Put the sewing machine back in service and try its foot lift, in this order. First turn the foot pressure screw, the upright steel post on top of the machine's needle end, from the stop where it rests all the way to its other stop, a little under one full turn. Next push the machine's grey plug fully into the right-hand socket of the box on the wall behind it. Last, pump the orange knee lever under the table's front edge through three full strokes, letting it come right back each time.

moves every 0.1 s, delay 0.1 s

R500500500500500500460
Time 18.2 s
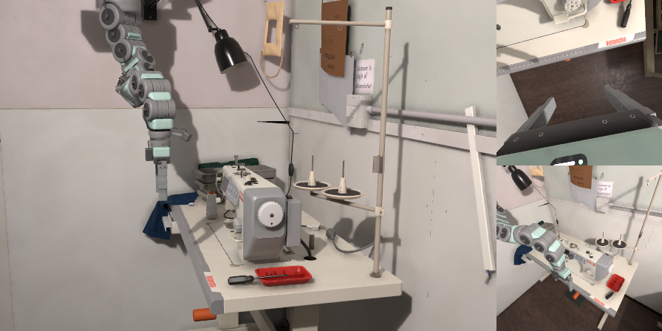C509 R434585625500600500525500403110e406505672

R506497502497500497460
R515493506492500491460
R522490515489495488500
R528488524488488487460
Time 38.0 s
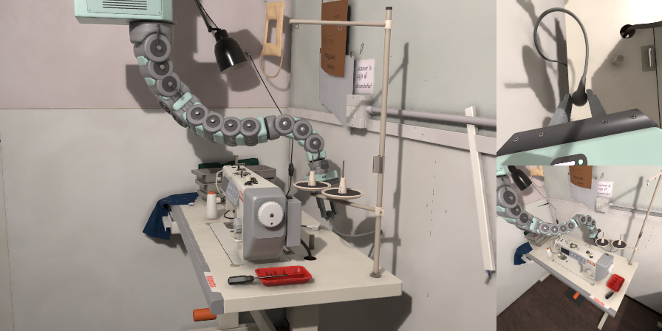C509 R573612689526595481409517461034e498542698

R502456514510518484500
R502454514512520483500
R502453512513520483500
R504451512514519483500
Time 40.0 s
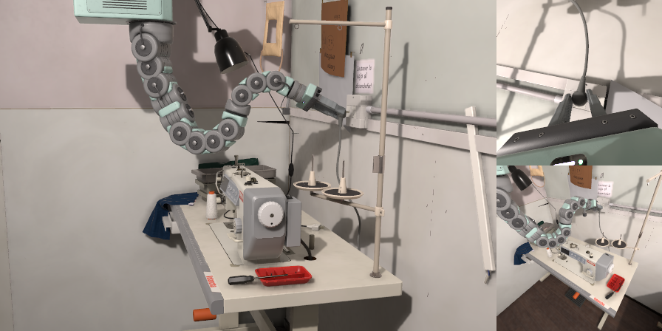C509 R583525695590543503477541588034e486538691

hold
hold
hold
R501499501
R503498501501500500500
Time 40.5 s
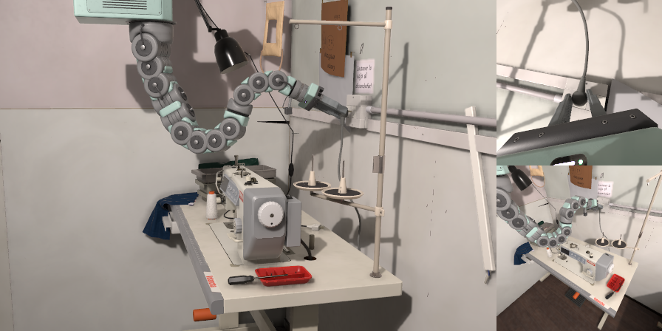C509 R583525695590543503477541588034e486538691

R505498502
R506498501501500500500
R504498501
R503498501
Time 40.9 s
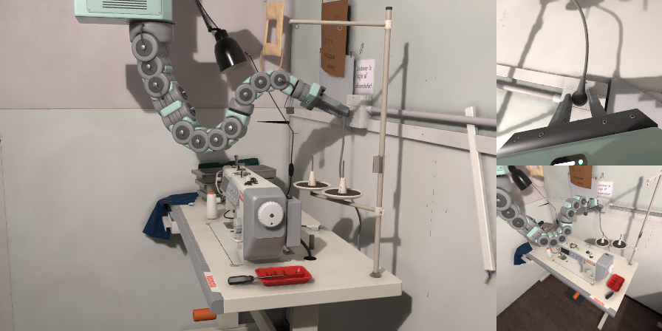C509 R586525695590544504477540589034e488537692

R503499501
R503499501
R503499501
R504499501
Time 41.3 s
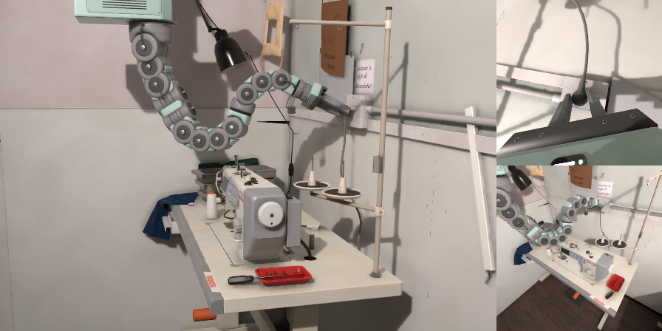C509 R586524696590544504477540589034e489537692

R506499501
R501498500
R501498501
hold
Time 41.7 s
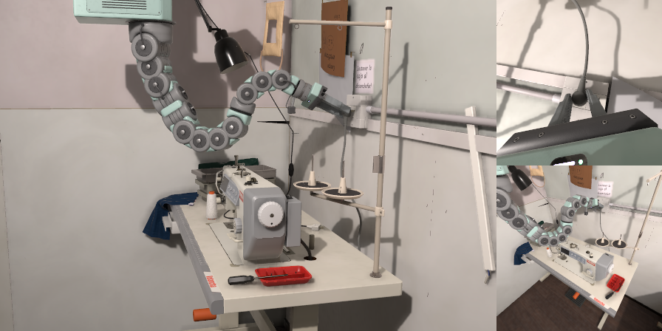C509 R586524696590544503477540589034e489537692

hold
hold
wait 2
R500500500
R499500499
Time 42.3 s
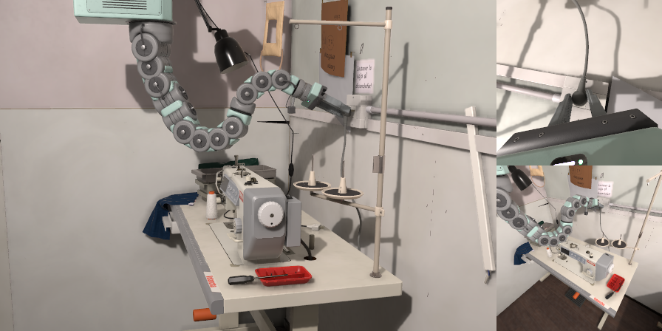C509 R586524696590543503477540589034e488537692

R500500499
hold
R502499500
R502499500
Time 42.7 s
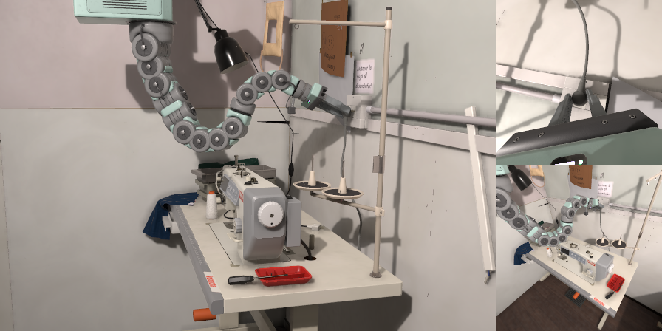C509 R586525696590543504477540589034e488538692

R504499501
R505499501
R506499502
R501498500
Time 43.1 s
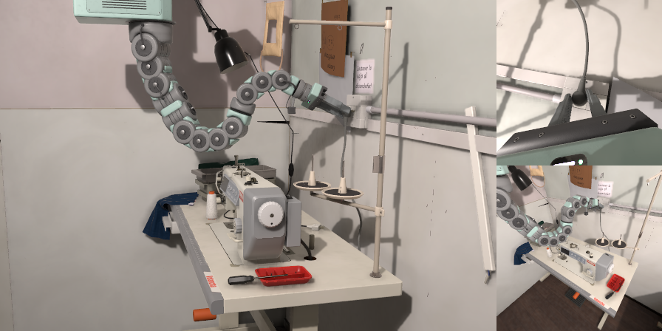C509 R586525695590544503477540589034e489537692

hold
hold
hold
hold
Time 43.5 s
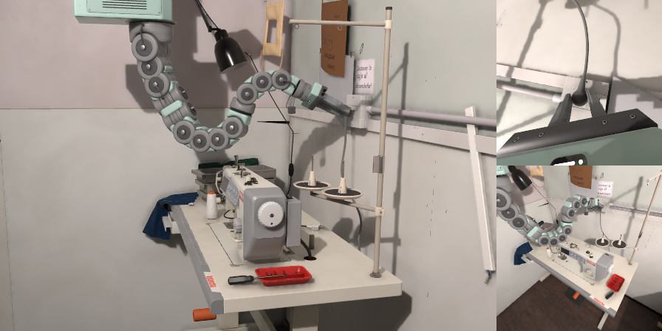C509 R586524695590544504477540589034e489537692

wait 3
R500500500
hold
hold
R501499500
R502499501
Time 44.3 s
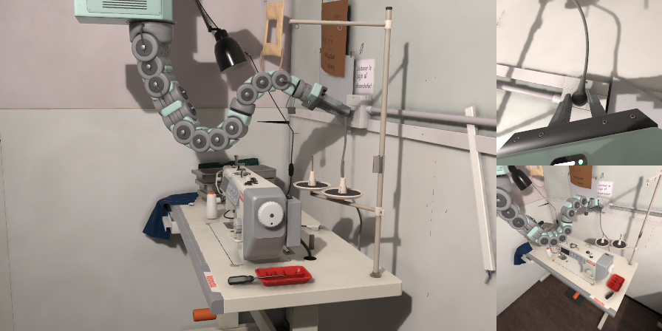C509 R586525695590543504477540589034e489538692

R503499501
R505499501
R506499501
R507498502
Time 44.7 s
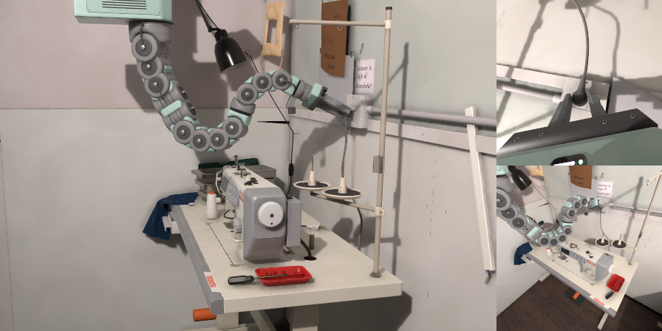C509 R586525695590544504477540589034e489537692

R501498501
hold
hold
hold
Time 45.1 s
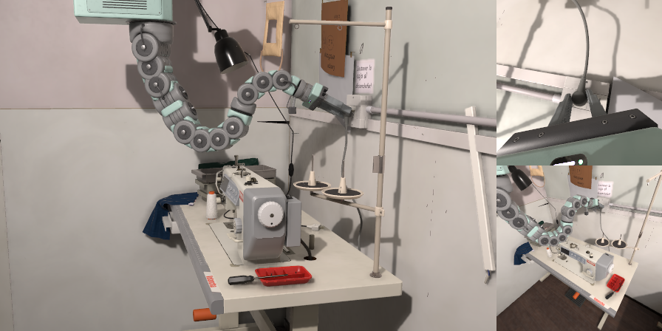C509 R587525695590543503477540589034e489538692

hold
R500499500
R501499501
R506499502
R512498504
R513498505
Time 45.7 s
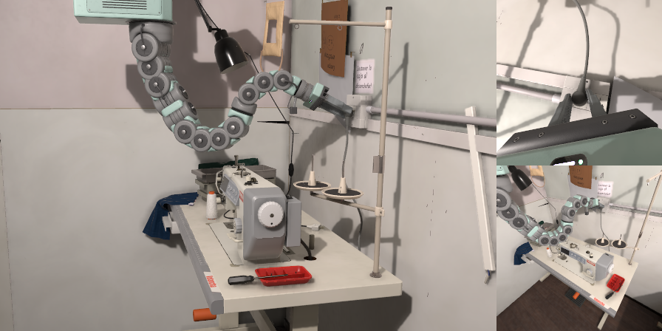C509 R589525696590544503477540589034e490537693

R513497505
R513497505
R513496505
R512497505
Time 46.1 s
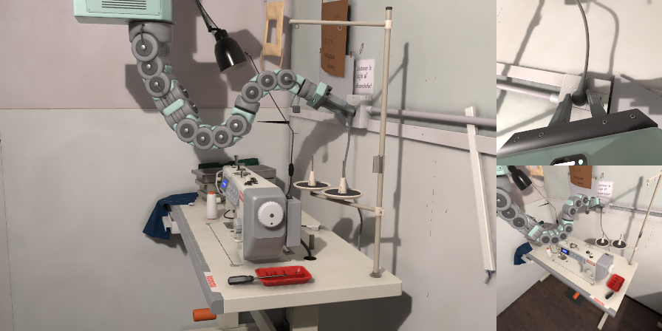C509 R591524697590544503477540589034e493535694

hold
R507498503
R503499501
R499500500
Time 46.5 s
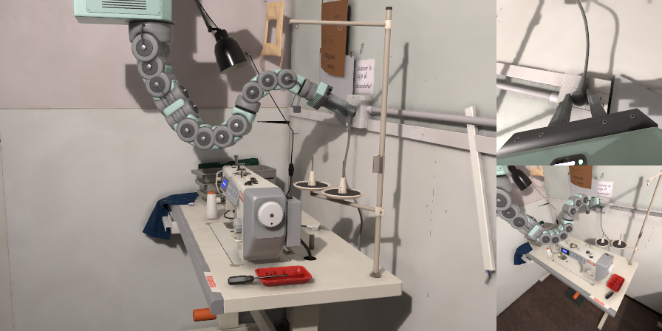C509 R591524697590544503477540589034e493535694

R496501499
R496501499
hold
hold
R496502499500500501518
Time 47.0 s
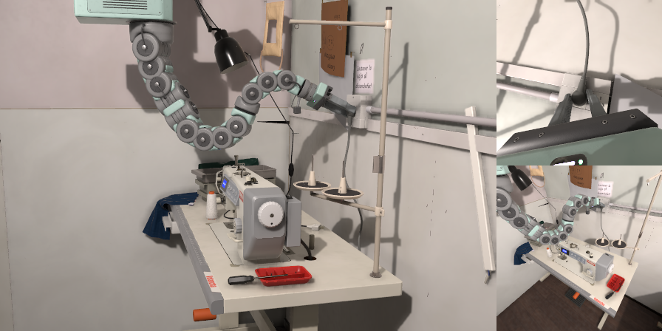C509 R591524697590543504477540589034e491537694

R495501499
R487500498
R477497496500500500500e488502494
R470495495e485502493
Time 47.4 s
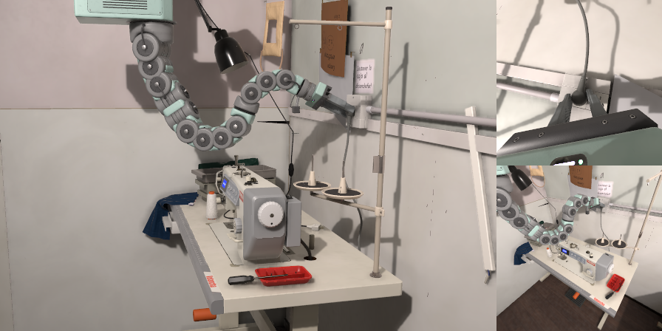C509 R586524696590544504477540589044e489537693

R474495496e486502495
R484498498
hold
hold
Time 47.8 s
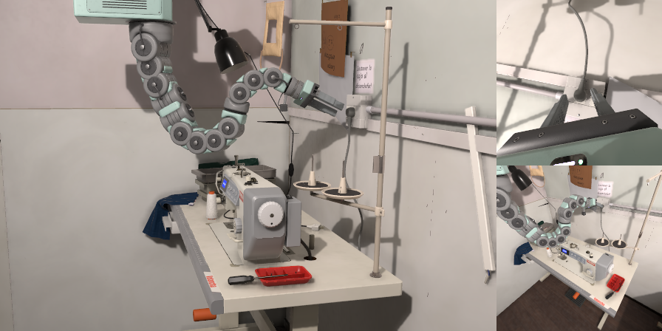C509 R579522695590543504477540589052e485538691

hold
hold
R503502499500500500462
R506504499
R508505499
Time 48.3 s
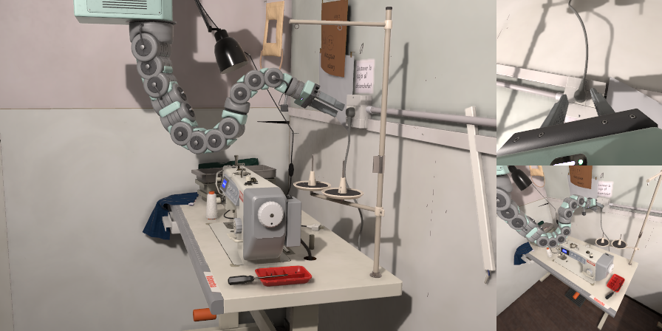C509 R581523694590543504477540589052e486538691

R507505498
R504503498
hold
R501500500500500500472
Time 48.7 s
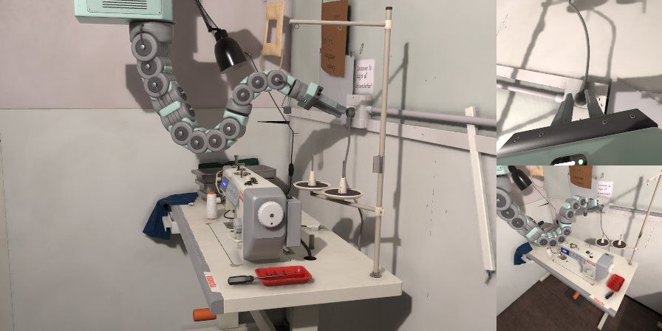C509 R583524694590543504477540589019e486538691

hold
hold
hold
hold
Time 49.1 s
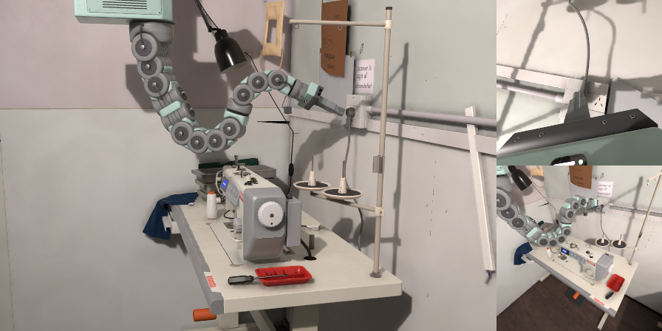C509 R583524694590543504477540589000e486538691

R503500501
R506500502
R508500503
R508499503
R508498503
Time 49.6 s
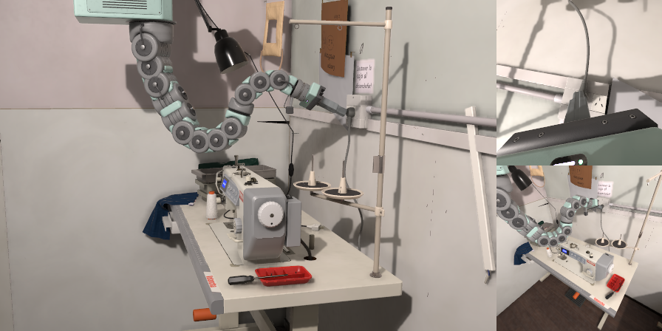C509 R585525694590544504477540589000e488537692

R511498504
R512498505
R512499505
R513500504
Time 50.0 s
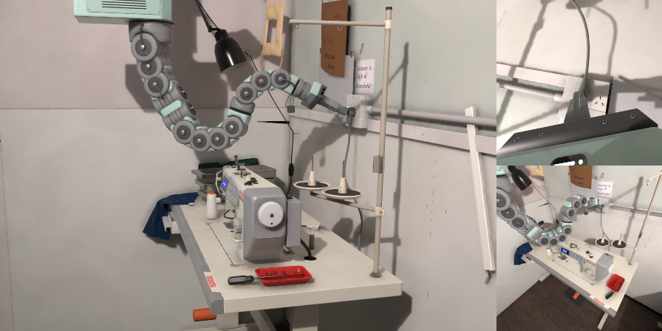C509 R586523695590543503477540589000e489536693

R512502504
R509503503
R504505501
R499505499
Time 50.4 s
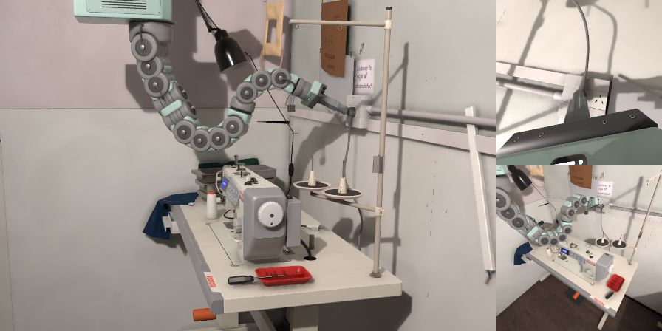C509 R586523695590543504477540589000e489537693

R494504498
R486502497e490504494
R481501496
R487501496
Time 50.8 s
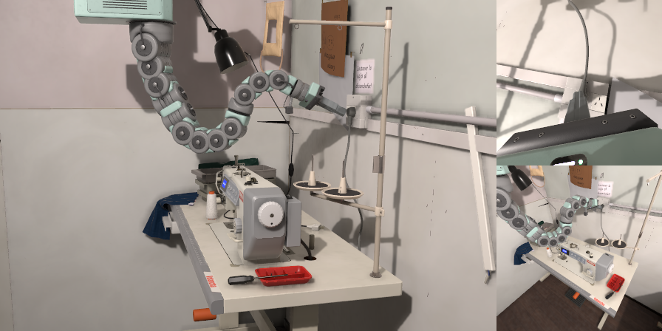C509 R582524694590543504477540589000e485539691

hold
hold
hold
hold
B496497500
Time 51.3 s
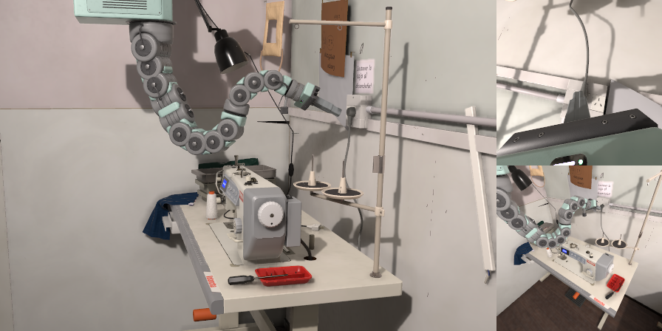C509 R580524693590543504477540589000e484539691

B489492500
B482487500
B475482500
B469477500
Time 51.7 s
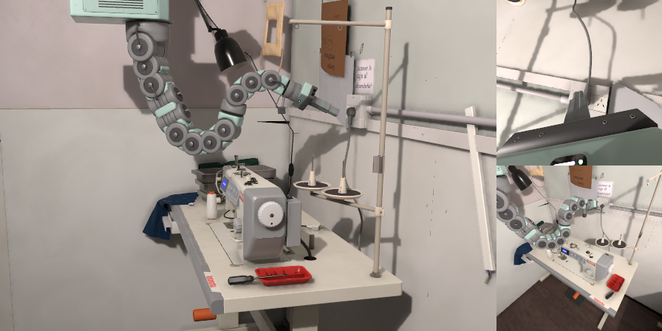C509 R575524688590543504477540589000e479539684

B463472500
B458468499
B454466499
B450463500
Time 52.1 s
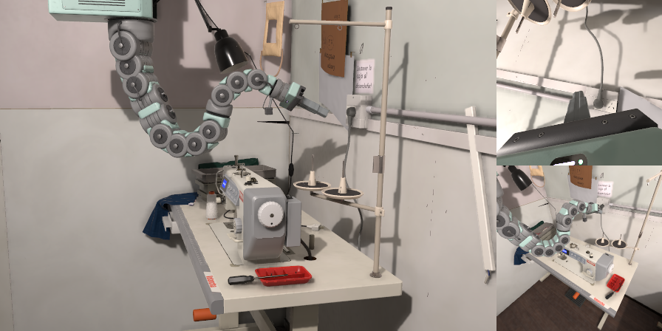C509 R562524671590544504477540589000e464539666

B448461500
B446460500
B446460500
B446460500
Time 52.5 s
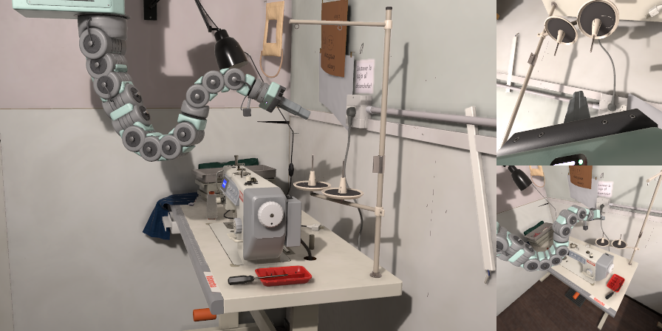C509 R543524648590543504477540589000e446539642

B447461500
B450463500
B454466499
B458469499
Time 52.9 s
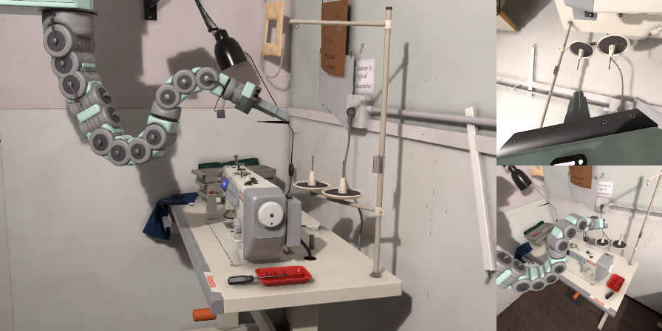C509 R525525625590544504477540589000e428539620

B463473500
B468477500
B474481500
B482486500
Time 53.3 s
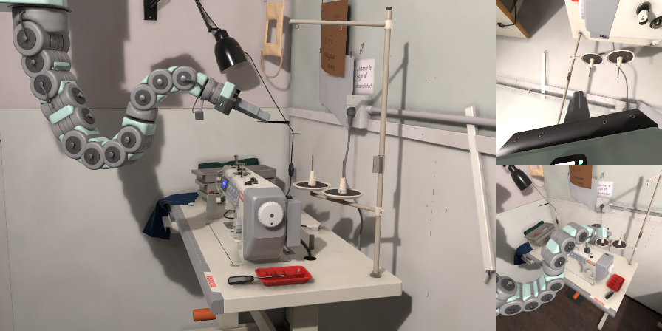C509 R513524609590543504477540589000e417539606

B489491500
hold
hold
hold
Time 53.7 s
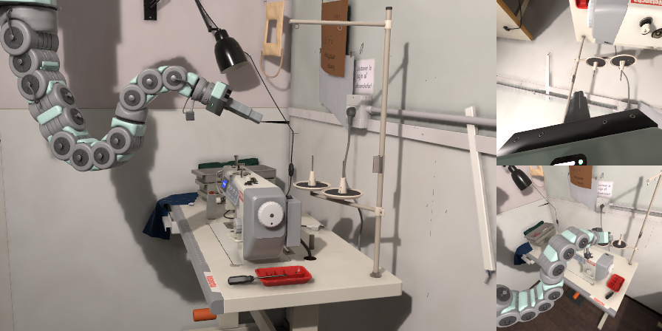C509 R510525605590543504477540589000e415539603

hold
hold
R493511502
R485524504498499500500
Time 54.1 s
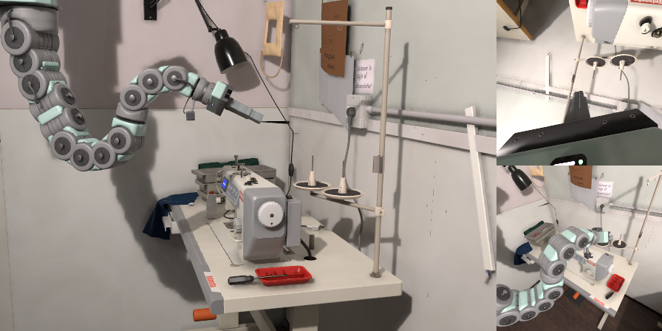C509 R510525606590543503477540589000e415539603

R476540507490495500500
R472548508480490499500e452534490
R468555509473487500500e443534483
R466556510471486500500e441527480
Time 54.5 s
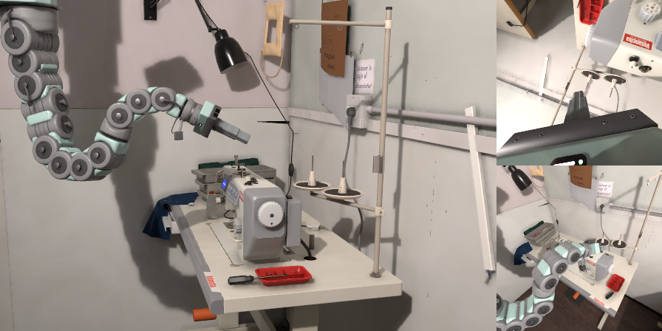C509 R497545609590544503468561572000e394554600

R466556512471484502500e445518478
R465557511471482504500e450510477
R465558510471481505500e455503477
R465559510472481506500e460497477
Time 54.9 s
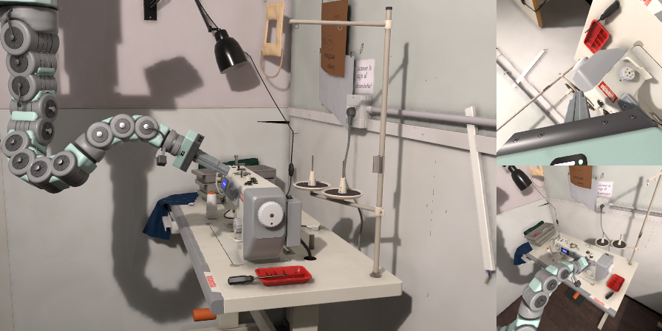C509 R484566613588548505454581536000e377559593

R466558511472481505500e467491478
R467558512473480505500e473492483
R468557515474479505500e478501493
R469558516474479505500e481511502
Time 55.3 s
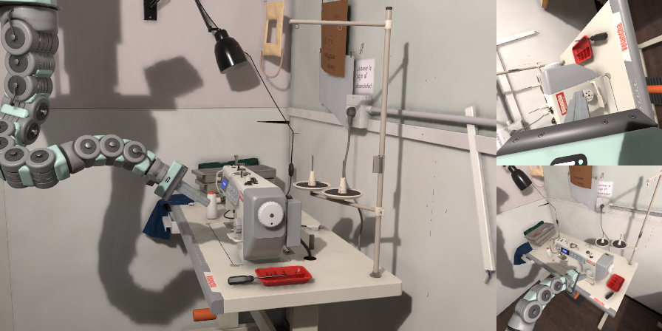C509 R468594619582557508445581480000e360558585

R470559518474478505500e488510501
R472558520474477505500e497507498
R476557522475477504500e501514502
R479555525477477504500e499525512
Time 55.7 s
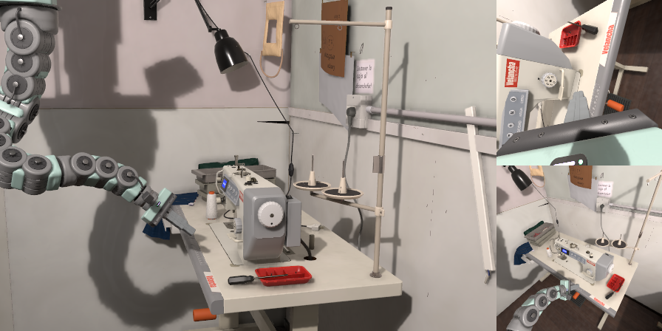C509 R456619627576564510456562435000e356563586

R481554528478477504500e498531520
R482555530478477504500e505526518
R484555533478476504500e516520516
R488552535478475503500e524517517
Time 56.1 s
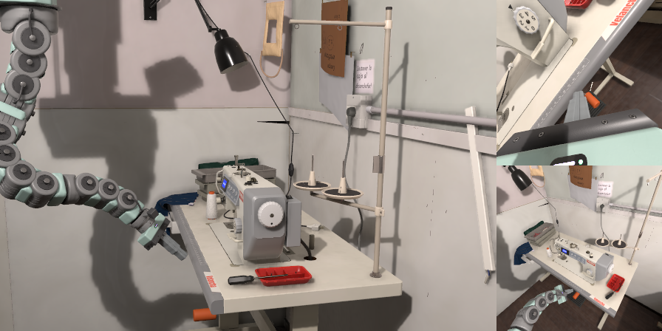C509 R449643639569571513482534408000e358575594

R492551537479475503500
R496548540480475503500
R499539537484478503500
R499529529488483503500
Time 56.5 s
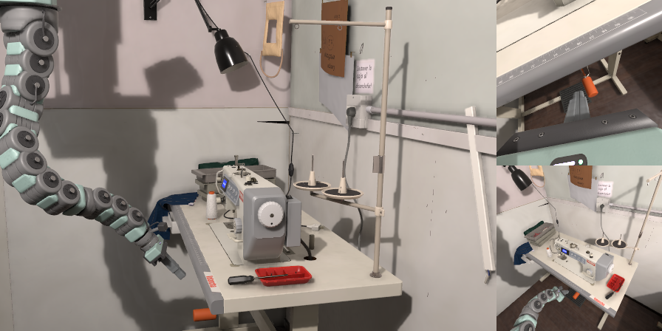C509 R447663655562577515516506402000e369582605

R499517516493490502500
R500506508497496501500
R499502500
R499500499
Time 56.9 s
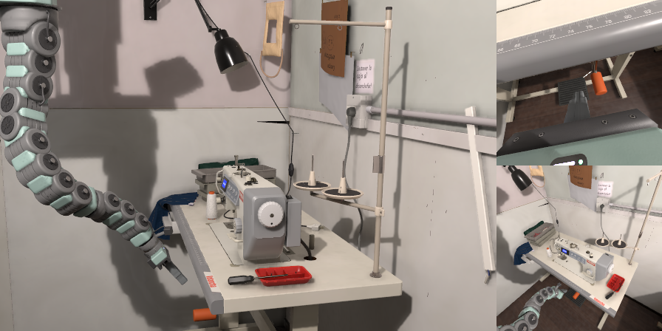C509 R446667659560579515525500403000e372583609

hold
R500501499
R500506500e502505499
R500514500e502513499
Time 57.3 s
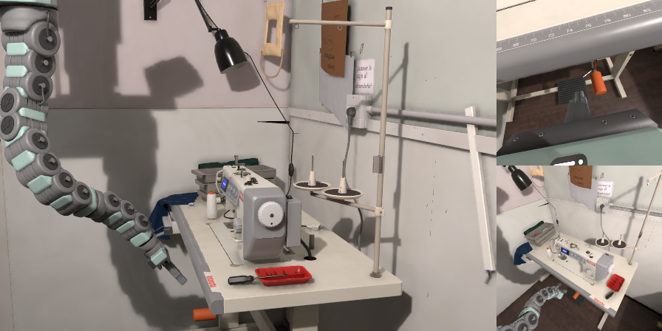C509 R446668659560579515525500403000e372584609

R499522500e500521500
R499526500e499524502
R500525501e499524502
R501523500e500522501
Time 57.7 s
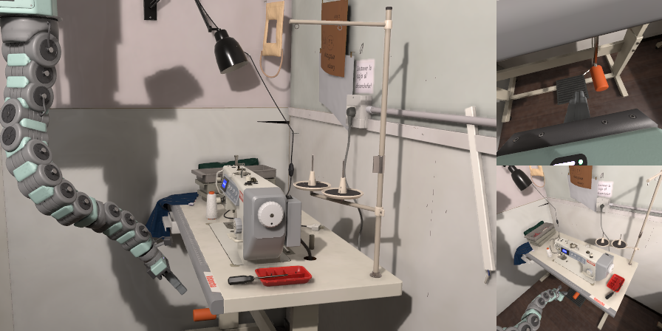C509 R446679659560579515525500403000e372594610

R500520500e500520500
R500518500e500519499
R500513500e501516496
hold
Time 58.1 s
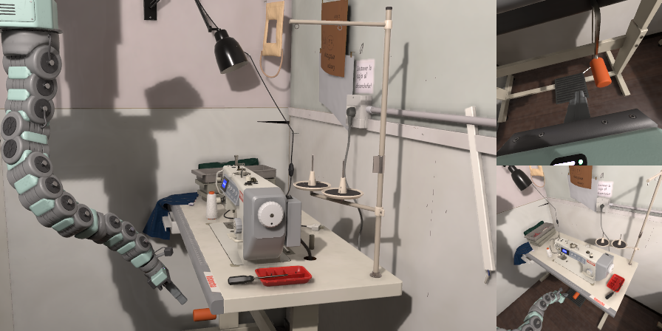C509 R446686659560579515525500403000e372600610

hold
hold
hold
hold
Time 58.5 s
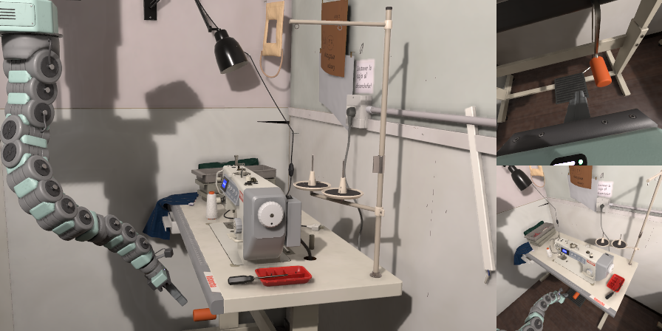C509 R446687659560579515525500403000e373602609

R508505500
R516509499
R526513499
R530516497
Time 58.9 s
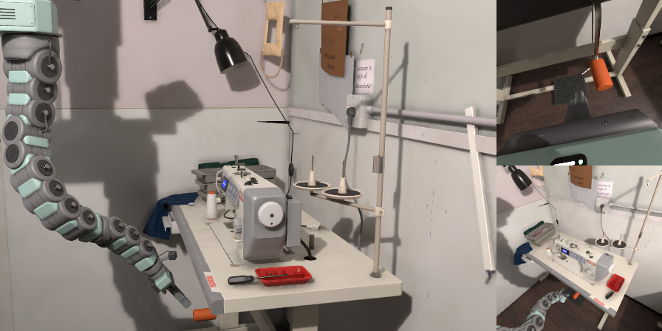C509 R452690659560579515525500403000e377603613

R526512497
R517508492
R511504483
R509500477
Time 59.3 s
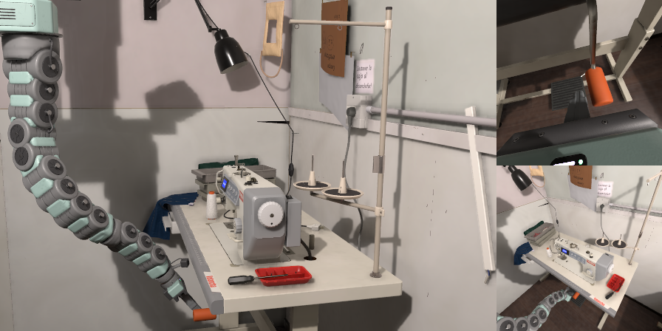C509 R461694656560579515525500403000e383603616

R507499471
R507498468
R507498469
R506498473
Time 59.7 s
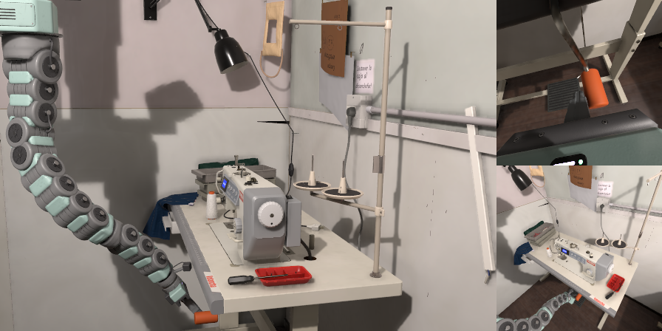C509 R463693647559579517525501403000e384601609

R507499472
R506499475
hold
hold
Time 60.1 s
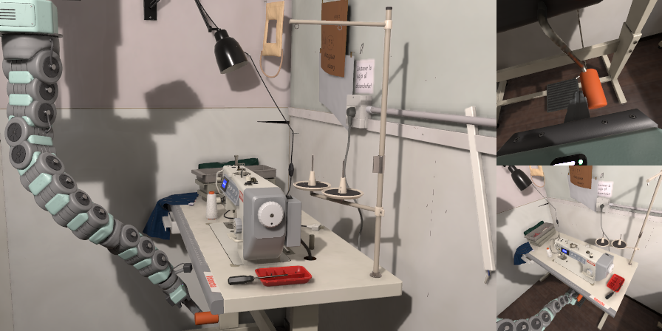C509 R464693644559579517525502403000e385600606

R502501489
R500502499
R497503512
R495503519e497505517
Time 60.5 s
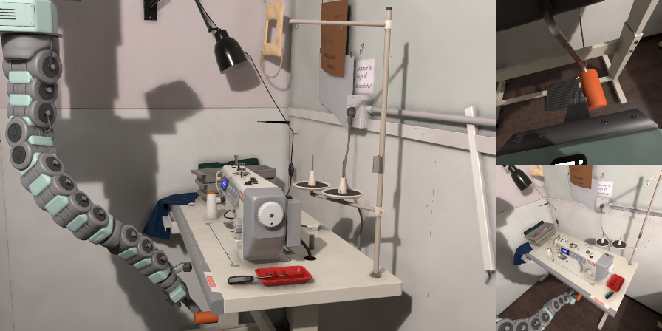C509 R463693648560579516525501403000e384601610

R494502523
R494503525
R496503517
R499501505
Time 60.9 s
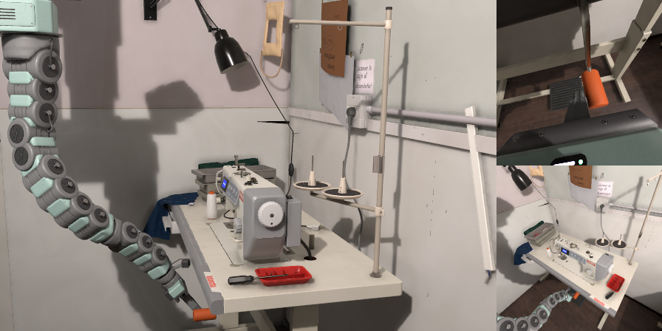C509 R461694656560579515525500403000e383603615

R503499489
R505500477
R507499471
R508498469
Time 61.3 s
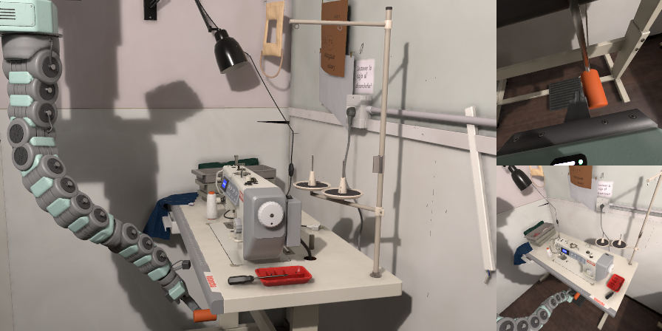C509 R462694651560579516525500403000e384602612

R508498469
R507498473
R507498473
R505499476
